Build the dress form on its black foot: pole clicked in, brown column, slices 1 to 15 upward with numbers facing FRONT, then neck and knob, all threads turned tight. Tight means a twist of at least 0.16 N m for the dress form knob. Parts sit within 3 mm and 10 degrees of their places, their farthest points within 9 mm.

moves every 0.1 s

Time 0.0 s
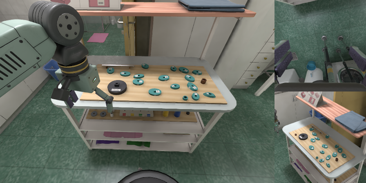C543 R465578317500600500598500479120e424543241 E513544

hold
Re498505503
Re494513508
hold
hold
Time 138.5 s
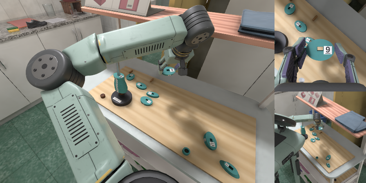C543 R537576372497584554599496512064e454545316 E513544

R500500500 B516540500
B517541500
B517542501
B517542500
B517542500
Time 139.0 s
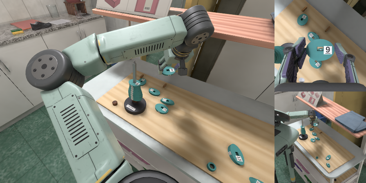C543 R536576372497584554599496512064e453545316 E513544

B517540500
B516538501
B514536501
B512532500
B511528500
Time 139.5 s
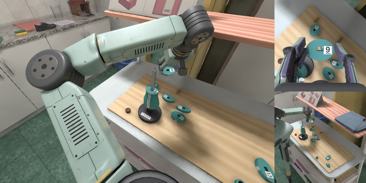C543 R537576372497584554599496512064e454545315 E513544

B510524500
B508519500
B506514500
B504509500
hold
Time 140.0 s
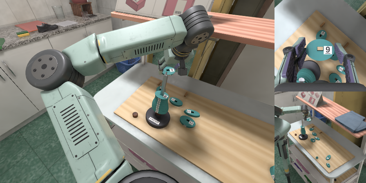C543 R537576372497584554599496512064e454545315 E513544

hold
hold
R500497498500502500500
R500494495499505500500
R499490491498510500500
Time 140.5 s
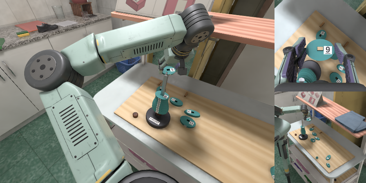C543 R537574371499584553600496508064e453545315 E513544

R498487489498514501500
R496485489497516501500
R495484488497516501500
R495482486497517502500
R495480485496517502500
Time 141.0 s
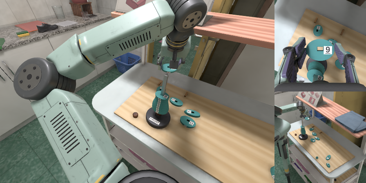C543 R535566364512587548598498479064e447548311 E513544

R498477482495517502500
R500476478495516503500
R501477473495516504500
R501479471495515504500
R497486473495512503500
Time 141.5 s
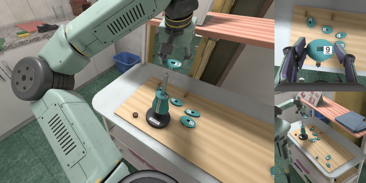C543 R534555353520591536588500453064e448545311 E513544

R493494479496509502500e495495492
R492498487e492494488
R495499494499502501500e494493490
R498500498e497495494
hold
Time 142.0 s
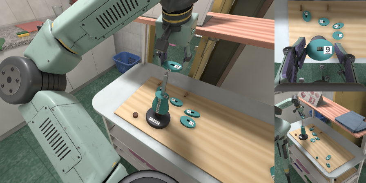C543 R532552345521593529582500443064e445543306 E513544

hold
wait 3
R499500501
hold
hold
hold
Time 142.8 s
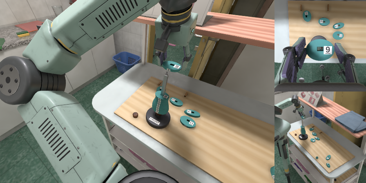C543 R531552345521593529582500443064e445543306 E513544

R494502498499500501500
R489504495
R490507496
R496509498500501501500
R499511499
